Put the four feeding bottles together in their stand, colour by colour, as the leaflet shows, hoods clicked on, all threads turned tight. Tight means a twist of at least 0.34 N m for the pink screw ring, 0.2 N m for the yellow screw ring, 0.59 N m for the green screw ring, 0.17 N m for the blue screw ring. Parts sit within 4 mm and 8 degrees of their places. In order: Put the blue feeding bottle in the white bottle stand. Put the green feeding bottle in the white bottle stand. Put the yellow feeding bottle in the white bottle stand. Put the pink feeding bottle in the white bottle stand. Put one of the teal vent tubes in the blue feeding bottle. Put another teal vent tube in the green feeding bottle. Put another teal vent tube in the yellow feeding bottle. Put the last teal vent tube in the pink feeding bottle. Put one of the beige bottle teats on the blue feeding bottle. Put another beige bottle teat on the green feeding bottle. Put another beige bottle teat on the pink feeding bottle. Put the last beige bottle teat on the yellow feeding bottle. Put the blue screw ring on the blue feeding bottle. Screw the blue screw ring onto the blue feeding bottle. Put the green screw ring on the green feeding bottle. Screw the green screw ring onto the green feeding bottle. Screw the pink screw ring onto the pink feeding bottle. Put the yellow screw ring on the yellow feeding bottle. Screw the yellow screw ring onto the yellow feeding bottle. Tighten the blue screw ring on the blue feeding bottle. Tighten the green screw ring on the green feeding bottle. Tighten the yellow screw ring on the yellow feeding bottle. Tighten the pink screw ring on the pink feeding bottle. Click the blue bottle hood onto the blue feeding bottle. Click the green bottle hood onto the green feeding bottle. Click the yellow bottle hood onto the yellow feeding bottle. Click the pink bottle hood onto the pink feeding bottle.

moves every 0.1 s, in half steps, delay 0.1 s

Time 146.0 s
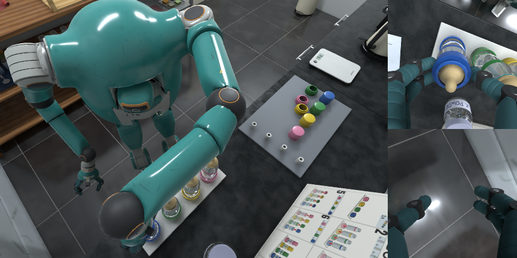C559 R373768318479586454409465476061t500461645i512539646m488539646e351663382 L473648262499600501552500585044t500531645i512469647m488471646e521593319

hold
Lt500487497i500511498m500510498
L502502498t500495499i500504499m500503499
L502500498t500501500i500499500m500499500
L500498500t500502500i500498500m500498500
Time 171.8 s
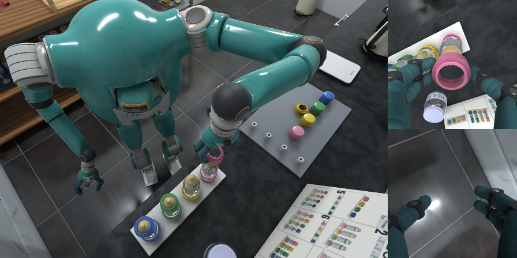C559 R373768318479586454409465476061t500461645i512539646m488539646e351663382 L520633309500600500596500527044t500531645i512470647m488470646e576586356

L502500502
hold
hold
hold
L498516500502500502500
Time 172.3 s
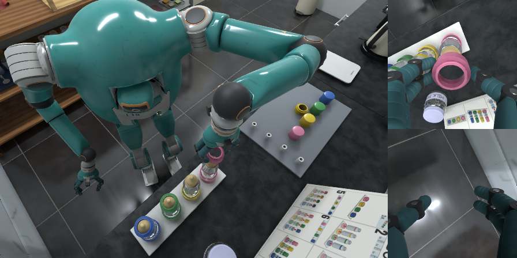C559 R373768318479586454409465476061t500461645i512539646m488539646e351663382 L521633309500600500596500527044t500531645i512470647m488470646e576586357

L498536500
L498552502
L498556502500500502500
L498546500
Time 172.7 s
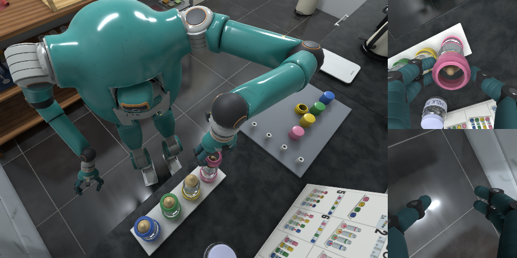C559 R373768318479586454409465476061t500461645i512539646m488539646e351663382 L520642309499600501596501527044t500531645i512470647m488470646e577590356

L500528498
L502512496
L504504496
L498502496
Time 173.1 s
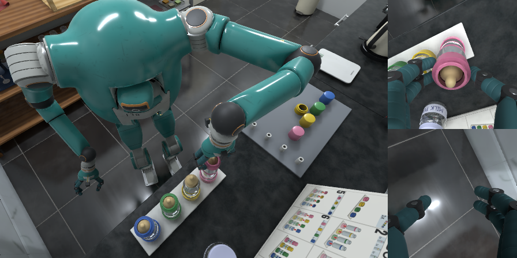C559 R373768318479586454409465476061t500461645i512539646m488539646e351663382 L520647309498600501596501527044t500531645i512470647m488470646e577594357

L492502500
L492500506
L498498510
L506498508
